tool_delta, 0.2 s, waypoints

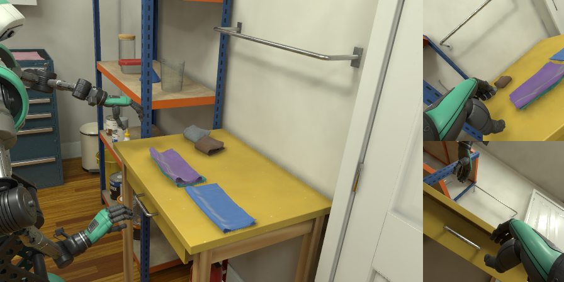R -232 733 1055, 74 32 60, 25 -95 20, 34, tips 15 22 124, 21 71 125, 4 71 125, -12 72 122, -27 74 109. L -270 509 1376, 40 90 15, -85 43 -32, 60, tips 15 -9 125, 21 -84 126, 4 -84 125, -12 -85 122, -28 -86 109. Base. Camera 1515, 3 38 92, 100 -7 0

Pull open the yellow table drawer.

R499500500500500500499t500500500m500501500l500500500 L502500500500500500499t500500500i500500500m500500500r500500500l500500500 B501541499
